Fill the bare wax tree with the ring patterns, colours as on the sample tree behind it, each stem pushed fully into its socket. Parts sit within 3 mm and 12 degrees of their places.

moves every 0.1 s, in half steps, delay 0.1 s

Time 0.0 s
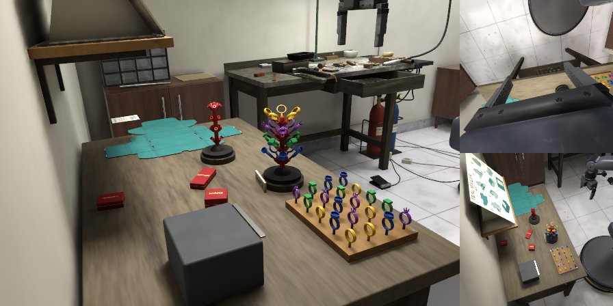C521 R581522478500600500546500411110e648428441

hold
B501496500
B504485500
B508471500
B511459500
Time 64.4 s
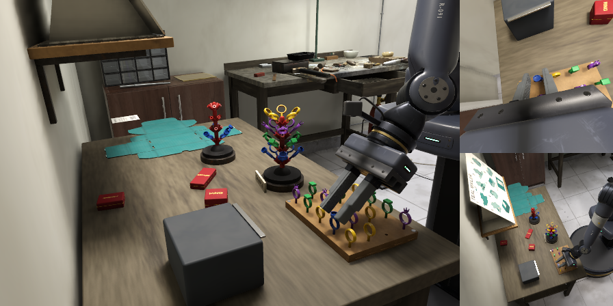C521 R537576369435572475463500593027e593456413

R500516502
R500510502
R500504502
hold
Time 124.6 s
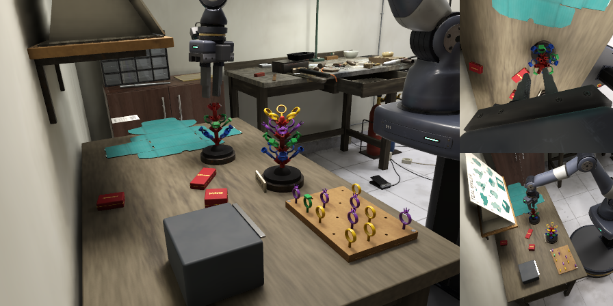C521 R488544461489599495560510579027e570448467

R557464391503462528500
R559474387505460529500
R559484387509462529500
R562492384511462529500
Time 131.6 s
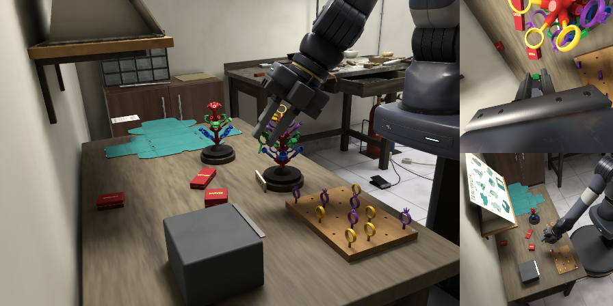C521 R512554402444582494582557500021e589442440

R468492541449590485500
R470492541451590487500
R470494543455590488500
R470494543457590488500
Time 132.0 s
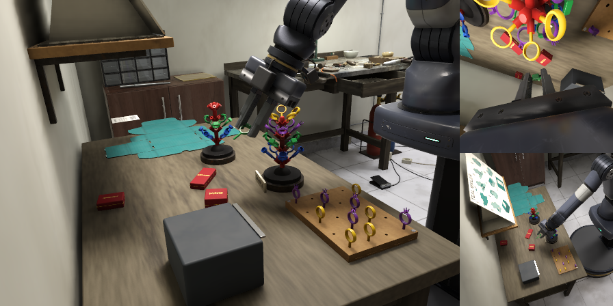C521 R505552411451587498563534430021e586442444

R467496545457594488500
R469498545459592488500
R469498547461592488500
R469498551463596488500
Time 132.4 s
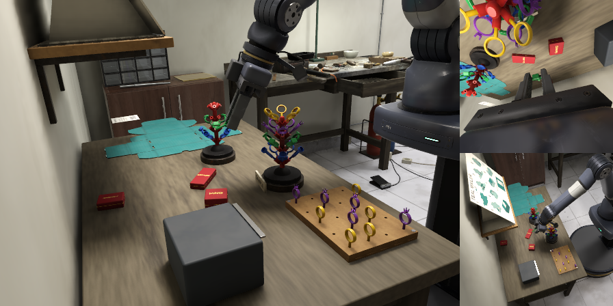C521 R498552420460591501503503400021e581444447

R469502551465596488500
R469502551467598489500
R471504551471598489500
R471504551473598489500
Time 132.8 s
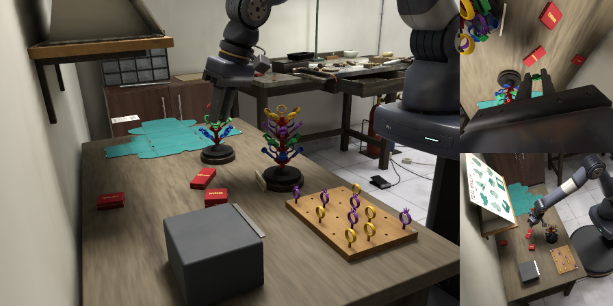C521 R491552431470595502435481426021e574447452

R471506553475600487500
R472506556477600488500
R474508556481600488500
R476510558483602486500
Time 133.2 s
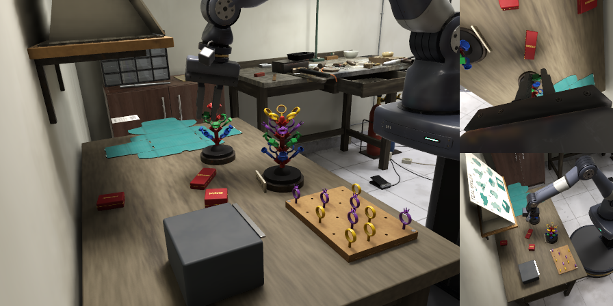C521 R484553442481598503402481494021e566453456

R476512556487602487500
R481512554489598487500
R485514551493590487500
R490514545495580487500
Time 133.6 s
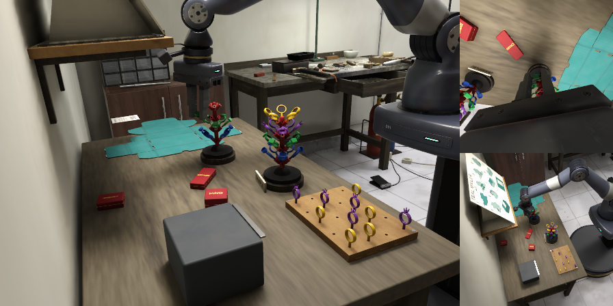C521 R479556454494600502424494565021e558461462

R497516534499558492500
R504514522500536496500
R507510513500518498500
R506506505
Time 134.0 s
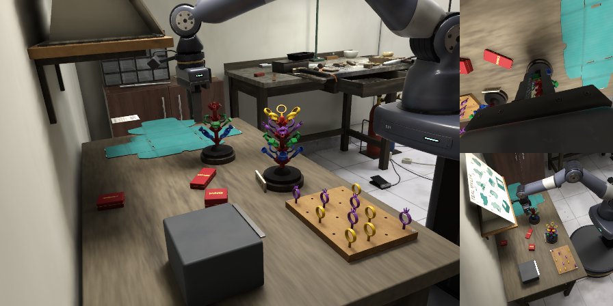C521 R477560461501600502461499592021e553466465

R504502500500500500500
R504500500
hold
hold
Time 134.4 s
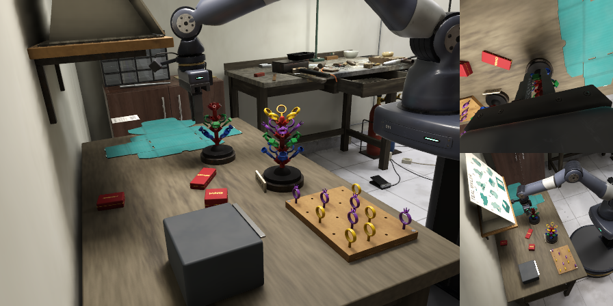C521 R478561462502600501463499593021e553466466

hold
hold
hold
hold
hold
hold
R502498498
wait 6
R506500503
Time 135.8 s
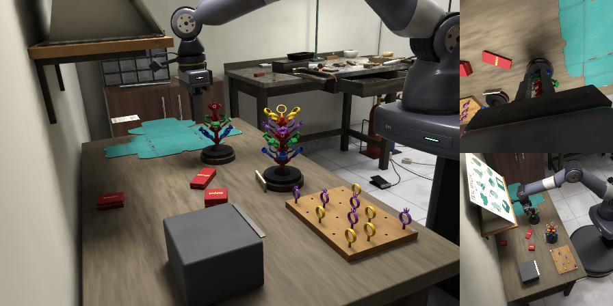C521 R478561462502600501463499593021e553466465

R508502503
R508502503
R508504503
R508504503
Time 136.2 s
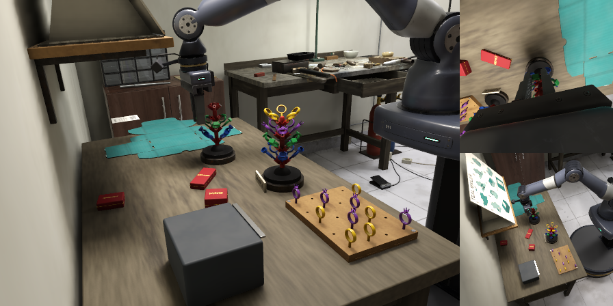C521 R479562462502600501463499593021e554466466

R506502503
R504500500
hold
hold
hold
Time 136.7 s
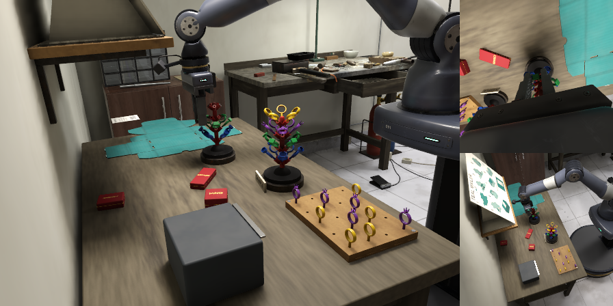C521 R480562462502600501463499593021e554465466

R506502503
R508506505
R508506505
R508504503
R506502503
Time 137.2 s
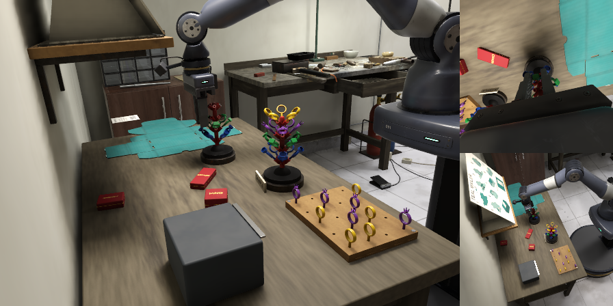C521 R481564463502600501463499593021e554465466

R506502501
hold
hold
hold
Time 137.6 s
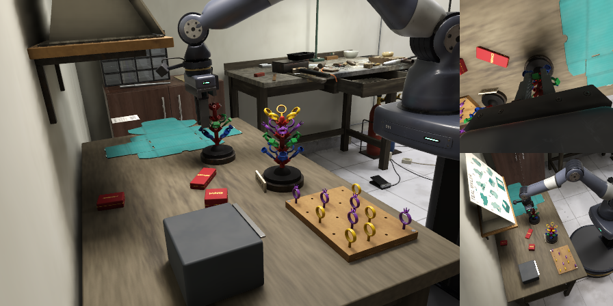C521 R481564463502600501463499593021e555465466

R502500502500500500506
hold
hold
hold
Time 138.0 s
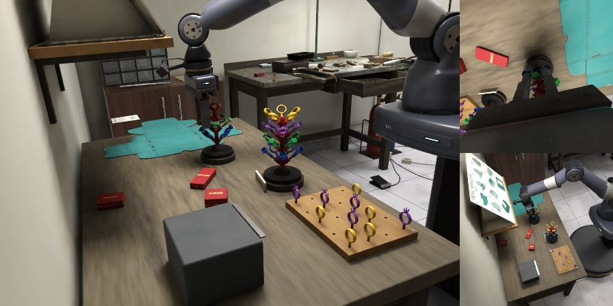C521 R481564463502600501463499593027e554465466

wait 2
R496482498
R492464495
R493456489498490500500
R500456484498476502500
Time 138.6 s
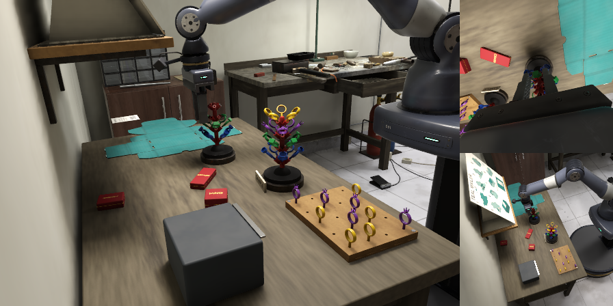C521 R480560462502600501462499592027e555464466

R517456470497448506500
R535454455499420510500
R545458450499404512500
R551464449501398512500
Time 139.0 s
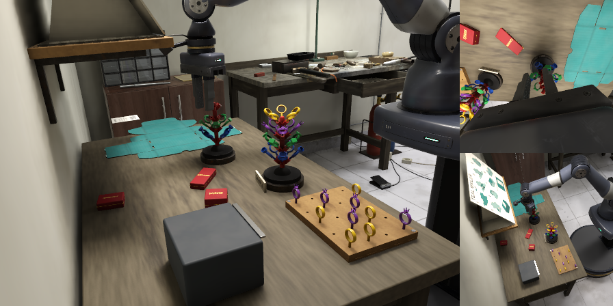C521 R484550455497600500425498566027e561457463

R553466447503396514500
R553468447505396515500
R553472449509396515500
R555476449511396515500
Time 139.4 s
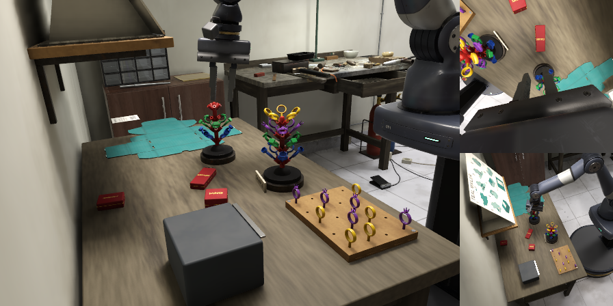C521 R496543443488599496401487494027e574446460

R553480449512398517500
R553482449514396517500
R555486449516396518500
R553490449518398520500
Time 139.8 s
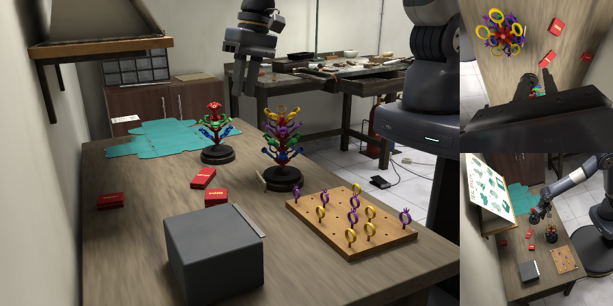C521 R507539432479597493436481425027e587438458

R553492449522398522500
R553496449524400522500
R551500449526402523500
R549502451528404523500
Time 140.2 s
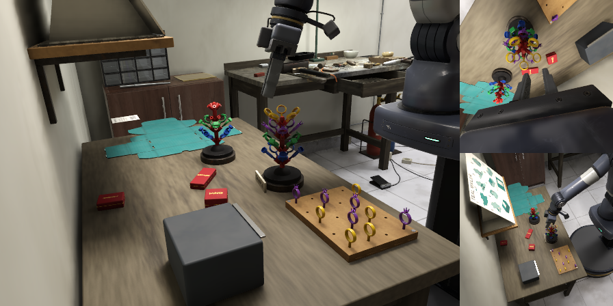C521 R519538421469595489509491401027e598433456

R551506449532402525500
R551512449534402525500
R551514449536404526500
R549518449537406528500
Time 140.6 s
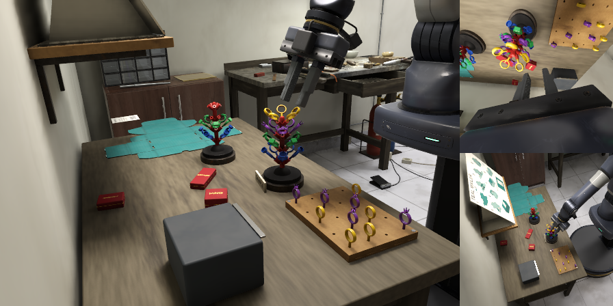C521 R530540409461591486572521434027e605432454

R549520449537408528500
R549524447541408528500
R547526448543410530500
R547530448543414530500
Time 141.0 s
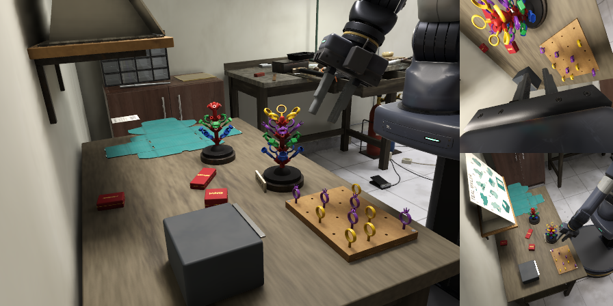C521 R541545398452586482587549505027e608432450

R549532447547414531500
R549536447551414533500
R549540447553414535500
R549540447551418533500
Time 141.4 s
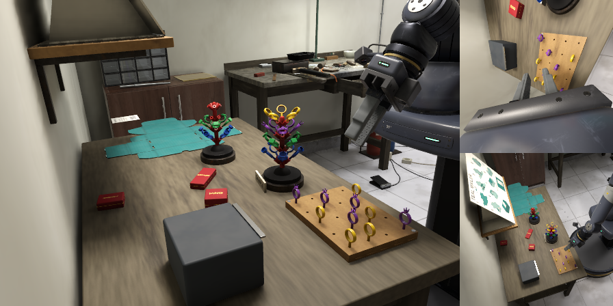C521 R552553386445581479548551571027e609434440

R549544447555420534500
R548548446555422536500
R543548454549432533500
R534546465540448526500
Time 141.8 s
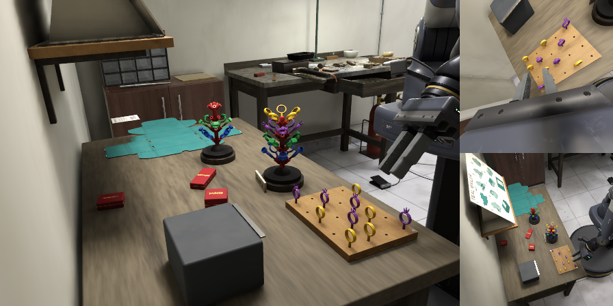C521 R562563374438574476486520597027e610441424

R522540478526466517500
R511534489513482507500
R504522498506492503500
R502512500
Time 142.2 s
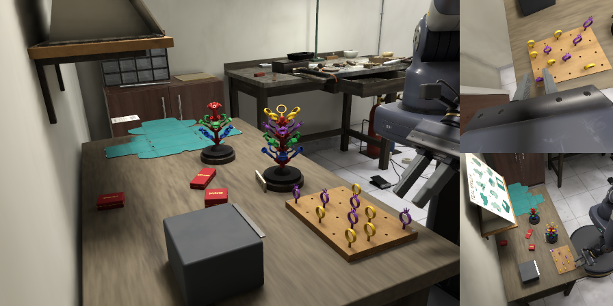C521 R566572370436572474463500593027e612449413

R500504502
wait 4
R500500502
hold
R498500504
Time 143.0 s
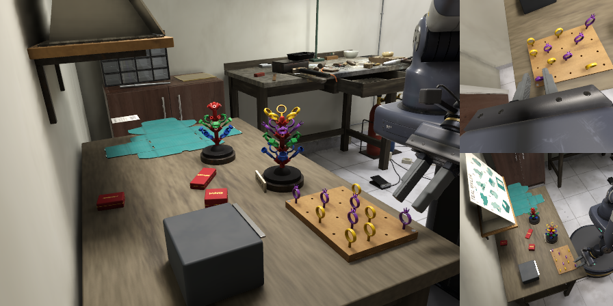C521 R567573370436572474463500593027e612450411

hold
hold
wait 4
R500504502
R498512502
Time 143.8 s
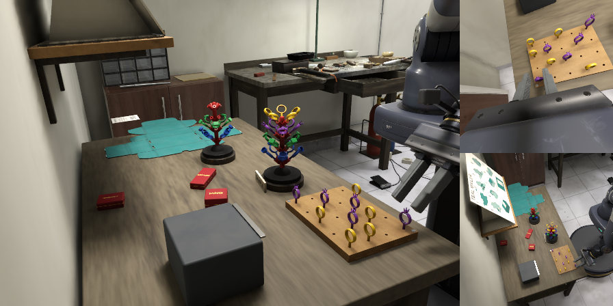C521 R566573370436572474463500593027e611450411

R498518500
R498522502
R500520502
R500516502
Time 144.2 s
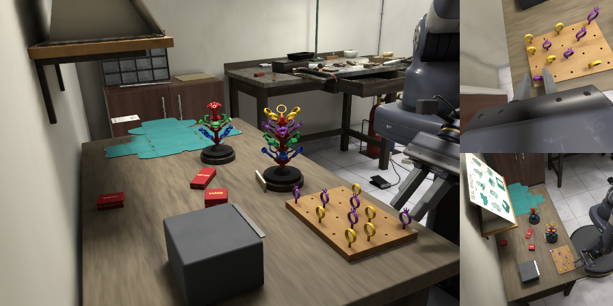C521 R566577370435572474463500593027e610453408

R500510502
R500504502
hold
hold
R500500502500500500493
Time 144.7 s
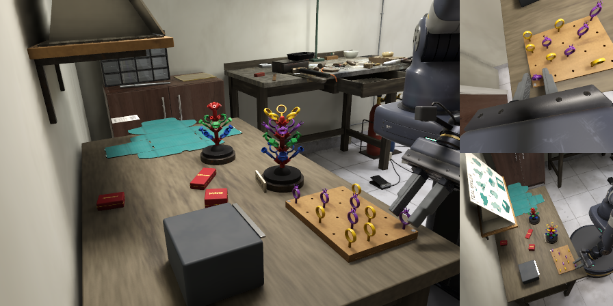C521 R566579370436572474463500593027e610455406

hold
hold
hold
hold
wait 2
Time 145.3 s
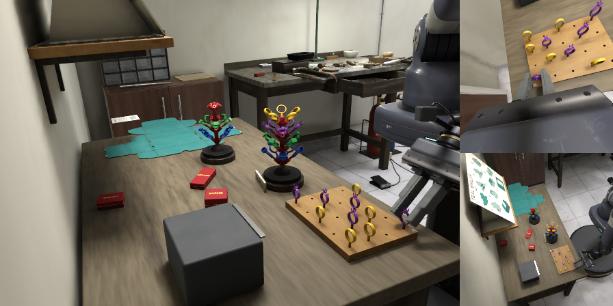C521 R566579370435572474463500593021e610455406

hold
R502480502
R500458502
R497436508496504498500
R492426517493510493500
R478422542481526484500
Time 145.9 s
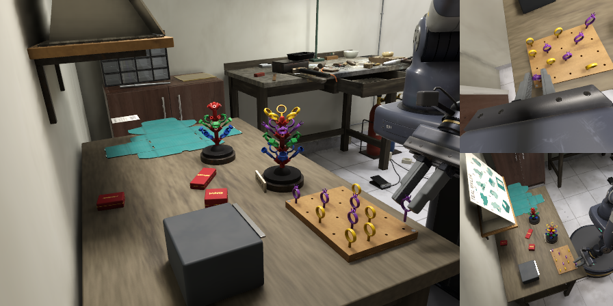C521 R566571370436572474464501593021e611449413

R461422568468542475500
R451428588461556468500
R449432593459564464500
R451444586463560466500
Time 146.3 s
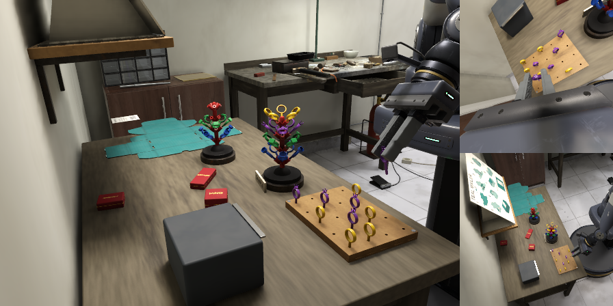C521 R558555384442578477494525597021e611436435

R456454582467558471500
R458462576471556473500
R456464578473558471500
R449466587471568467500
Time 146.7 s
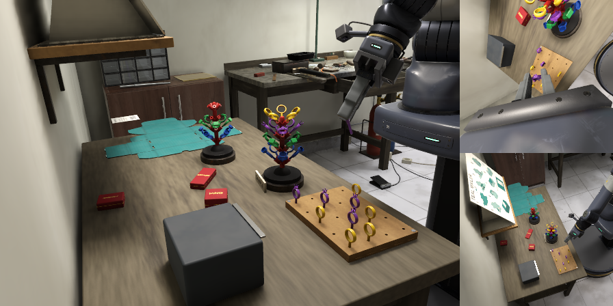C521 R548544401451585479543544579021e613430454

R442466601469580465500
R437472608472586463500
R433482610473590463500
R429496612477594464500
